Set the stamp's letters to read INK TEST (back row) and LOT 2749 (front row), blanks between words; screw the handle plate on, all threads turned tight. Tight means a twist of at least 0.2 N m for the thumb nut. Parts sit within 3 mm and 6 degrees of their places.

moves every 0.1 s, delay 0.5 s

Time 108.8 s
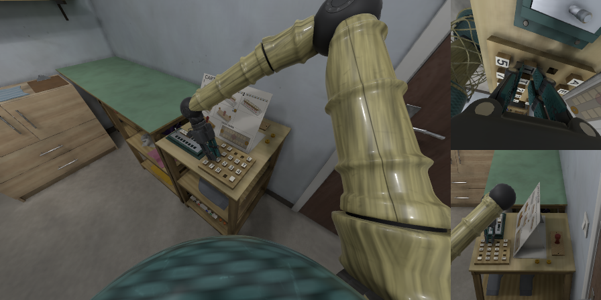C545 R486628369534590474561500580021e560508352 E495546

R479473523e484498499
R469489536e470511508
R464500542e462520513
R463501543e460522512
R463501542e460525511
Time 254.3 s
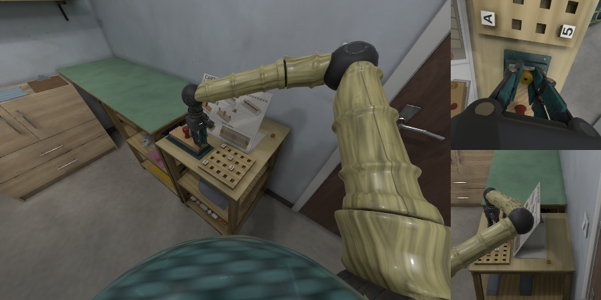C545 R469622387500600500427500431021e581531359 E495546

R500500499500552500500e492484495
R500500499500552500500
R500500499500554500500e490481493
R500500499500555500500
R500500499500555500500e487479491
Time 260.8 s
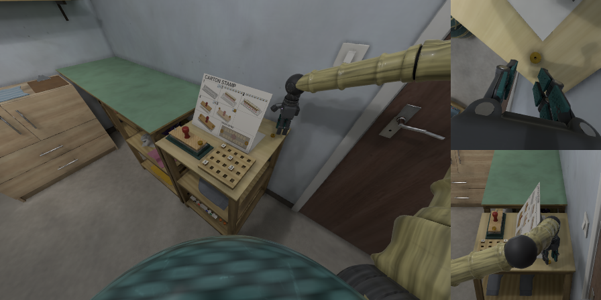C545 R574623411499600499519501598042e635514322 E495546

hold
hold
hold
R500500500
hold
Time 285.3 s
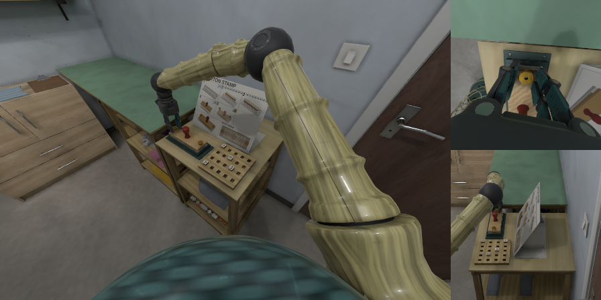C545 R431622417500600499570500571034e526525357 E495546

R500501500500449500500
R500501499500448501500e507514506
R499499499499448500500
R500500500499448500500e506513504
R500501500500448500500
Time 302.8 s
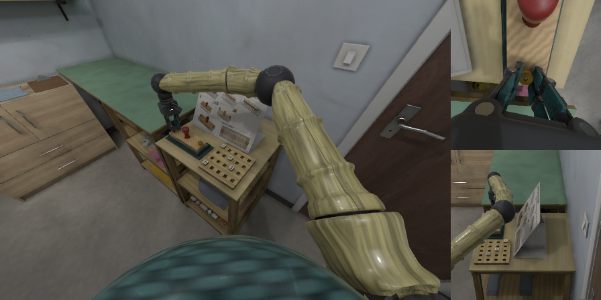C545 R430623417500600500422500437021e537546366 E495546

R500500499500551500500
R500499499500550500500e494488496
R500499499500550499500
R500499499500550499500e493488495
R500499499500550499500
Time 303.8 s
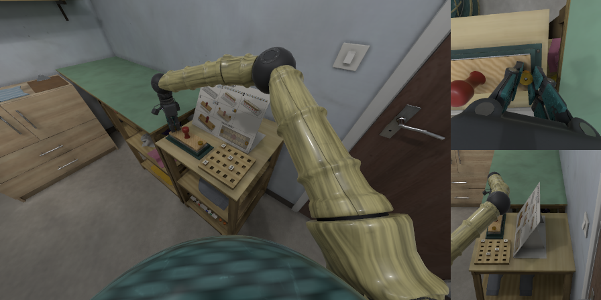C545 R431623417500600500456500590021e533535362 E495546

R500499499500547499500
R500499499500540499500
R499499499500536500500e491490493
R499499499500535500500
R500499499500530500500
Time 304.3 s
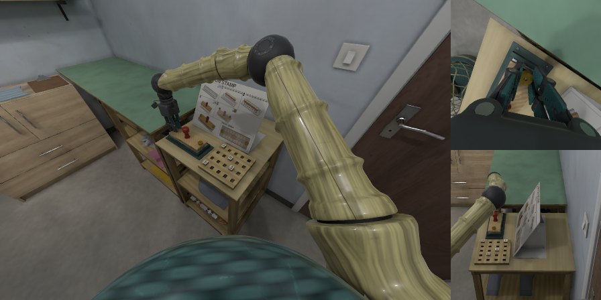C545 R431623417500600499548500588021e528527358 E495546

R499500500500499500500
hold
hold
hold
hold
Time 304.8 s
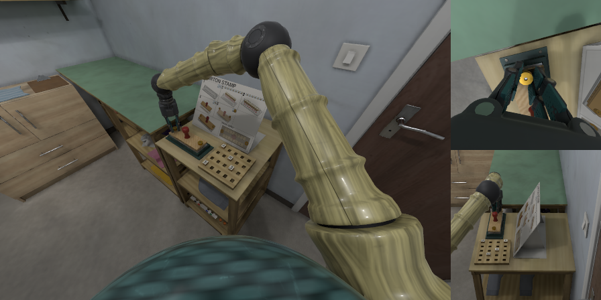C545 R430623417500600499595500531022e522521354 E495546

R500500500500507500500
R500500499500515500500e498497498
R499500499500517500500
R500500500500498500500
hold
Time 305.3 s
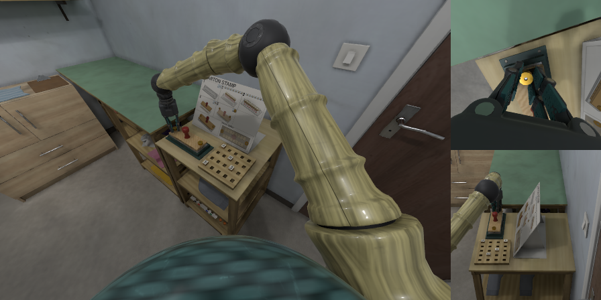C545 R431623417500600499595500532021e522521354 E495546

hold
hold
hold
R500500500500500500513
hold
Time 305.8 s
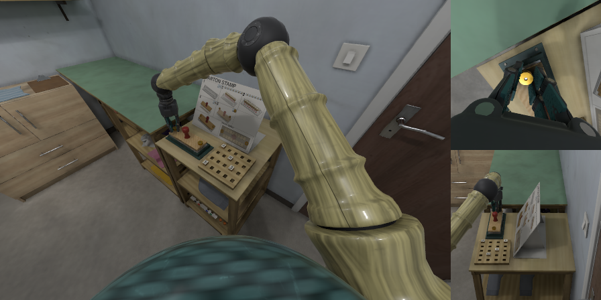C545 R431623417500600500598500521022e521520354 E495546

hold
hold
R500499499
R500494500
R500487500
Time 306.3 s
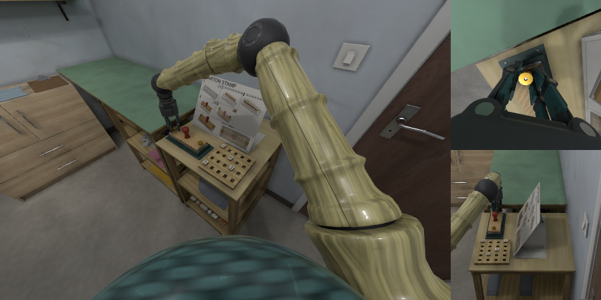C545 R431623417500600499597500524033e522520354 E495546

R501474499500496500500
R504464497500491500500
R509465493500478500500e519485497
R514473490500464500500e528491502
R516485489500457500500e530496505
R516492488499456500500e529500506
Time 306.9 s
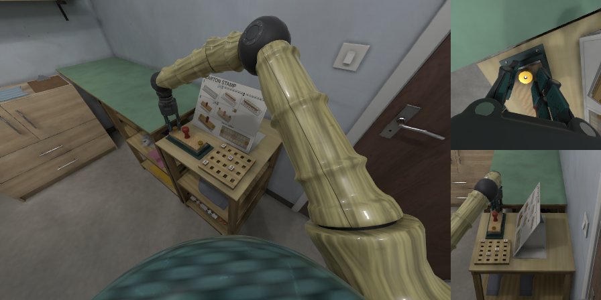C545 R431620417500600499597500524035e522519353 E495546

R516497487499457499500e528503506
R516499488500457500500e528505506
R516500488500456500500e528507506
R516499487499456500500e527508506
R516500487499457500500e526507505
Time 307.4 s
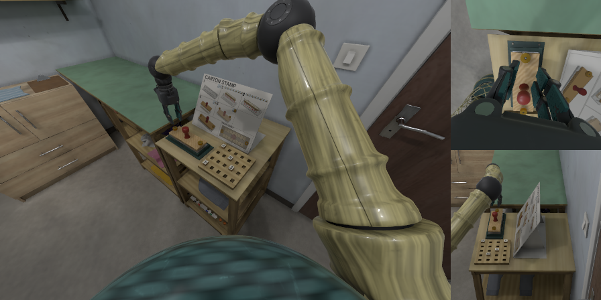C545 R436605413500600500574500568035e533512352 E495546

R516500487500457500500e526509505
R516500487500456500500e525510505
R516500488499456499500e524510504
R515500488499456499500e523511504
R515501488500456500500e524512504
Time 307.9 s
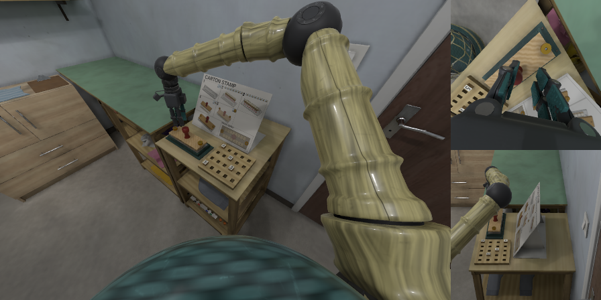C545 R446604406500600500492500600035e552515356 E495546

R516501487500457500500e524511503
R516500487499457500500e523511502
R516500487499456500500e522512502
R516502488500456500500e522513502
R515504488500457500500e520513502
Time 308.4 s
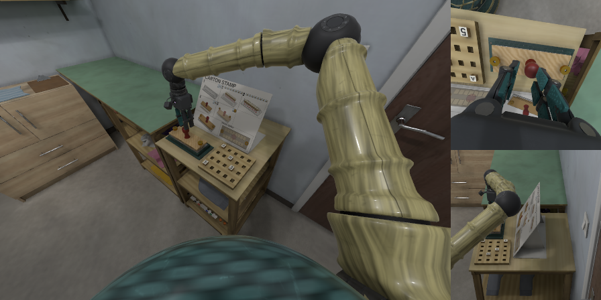C545 R453604400500600500426500567035e562520357 E495546

R515509488499458499500e519515502
R514517489499461499500e517518503
R513524490500466500500e515519503
R508523493500478500500e509515503
R503516497500490500500e503511503
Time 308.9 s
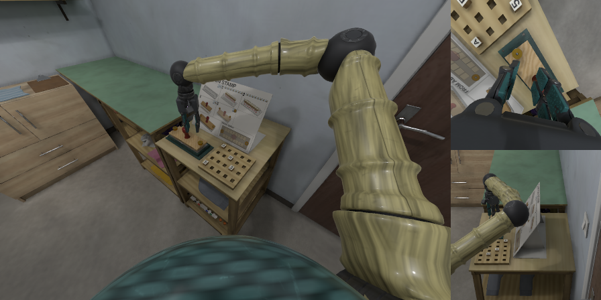C545 R462605393499600501400499491035e576526358 E495546

R500509499e500505502
hold
hold
hold
hold
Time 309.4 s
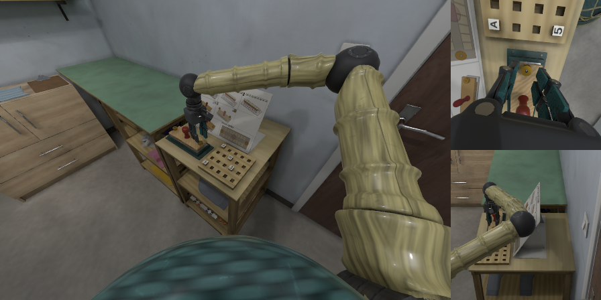C545 R469614387500600500426500432035e584534360 E495546

R499502500
R498506500
R498510500
R499513499
R500511499
R500508500
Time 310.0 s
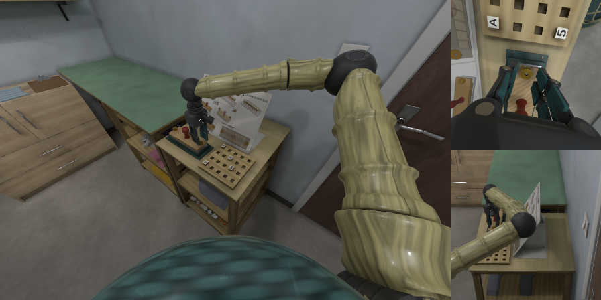C545 R469616387500600500428500431035e584536360 E495546

hold
hold
R499499499500500500479
hold
R500500500
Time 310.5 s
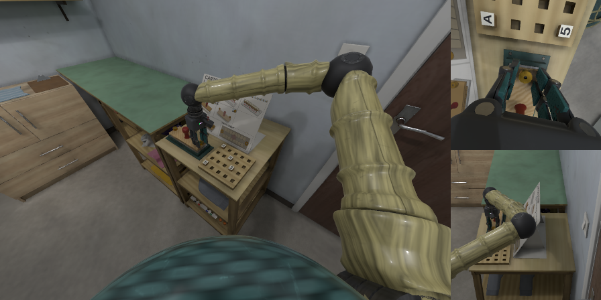C545 R469621387500600500428500431035e583538361 E495546

hold
R499500499500501500500
R499501499500508500500e500501500
R499501499500516500490
R499501499500525500500e499496499
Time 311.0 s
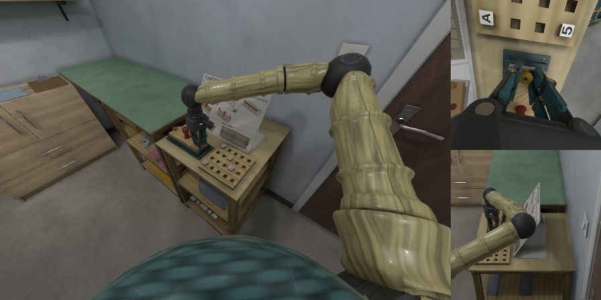C545 R469622387500600500428500431021e583538361 E495546

R499501499500531500500
R499501499499534500500e498492498
R499501499499535500500
R499501499500534500500e497493498
R499501499500534500500
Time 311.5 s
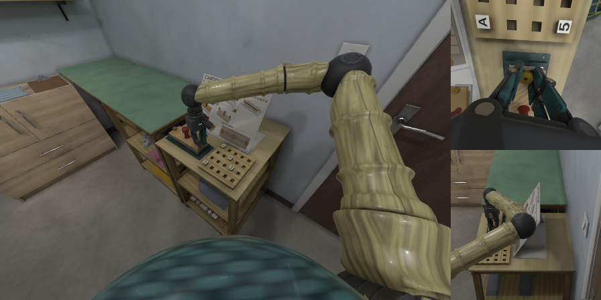C545 R469622387500600500420500440021e583537361 E495546

R499501499500535500500e497492498
R499501499500535500500
R499501499500534500500e496491498
R499501499500534500500
R499501499500534500500e496490497
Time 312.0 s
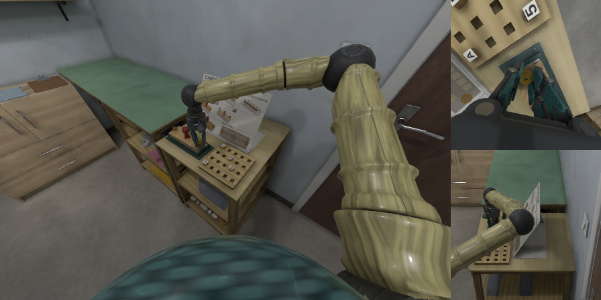C545 R469622387500600500400500503020e581532360 E495546

R499501499500534500500
R499501499500534500500e495490497
R499501499500534500500
R499500499500535500500e495489496
R499500499500535500500
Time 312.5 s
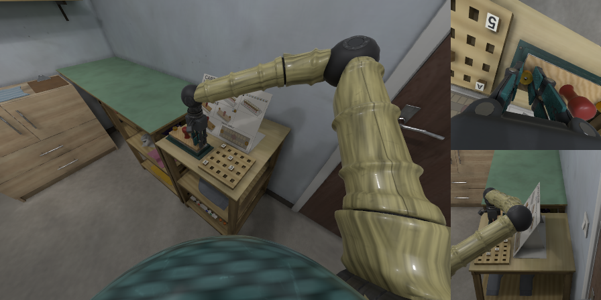C545 R469622387500600500418500557020e579528358 E495546

R499500499500534500500
R499500499500534500500e494489496
R499500499500534500500
R499500499500534500500
R499500499500535500500e492487495
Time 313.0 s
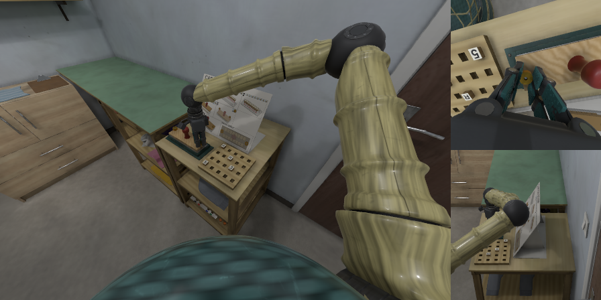C545 R469622387500600500468500595020e576522357 E495546

R499500499500535500500
R500500500500534500500
R499500499500534500500e491487493
R499500499500534500500
R499500499500534500500e489486493
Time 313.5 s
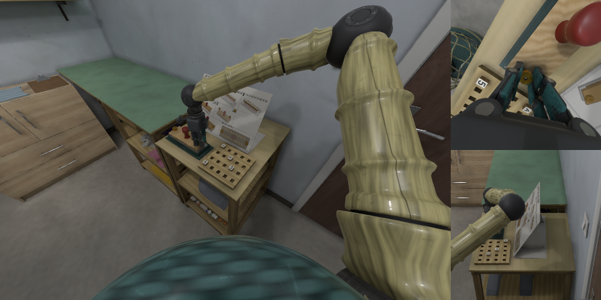C545 R468622387500600500531500595020e572515354 E495546

R499500499500534500500
R499500499500534500500
R499500499500534500500e487486492
R499500499500532500500
R499500500500524500500
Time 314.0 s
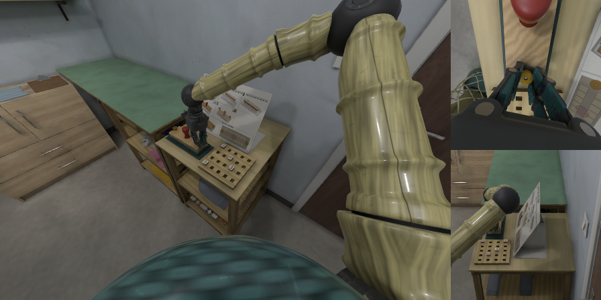C545 R469622387500600500582500558020e567507350 E495546

R499500500500516500500
R499500500500513500500
R499500500500512500500e496497497
R499500500500512500500
R499500500500512500500
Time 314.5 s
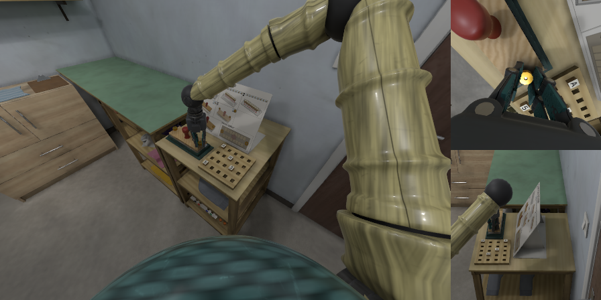C545 R469623387500600500600500498020e561500346 E495546

R499499500500511500500
R499499500500511500500
R499499499500512500500
R499499499500512500500e496496498
R499499499500512500500
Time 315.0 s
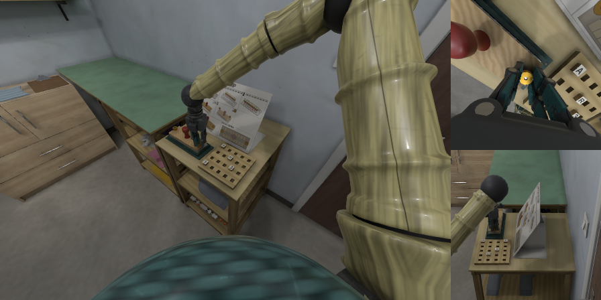C545 R469622387500600500596500473020e557496344 E495546

R499499500500512500500
R499499500500512500500
R499499500500512500500
R499499500500512500500
R499499500500512500500
